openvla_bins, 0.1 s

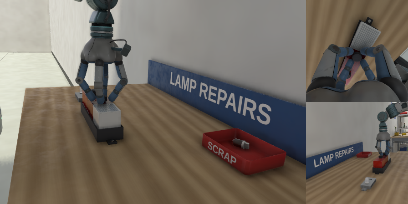R -144 -18 724, -5 96 27, -100 -3 -7, 34, tips 0 -27 157, 27 0 158, 0 27 157, -27 0 158. Base. Camera 1130, 5 -96 -27

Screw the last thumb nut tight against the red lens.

128 128 128 128 130 128 43 128 130 128 126 128 128 128 126 128 130 128 128 128 128 128
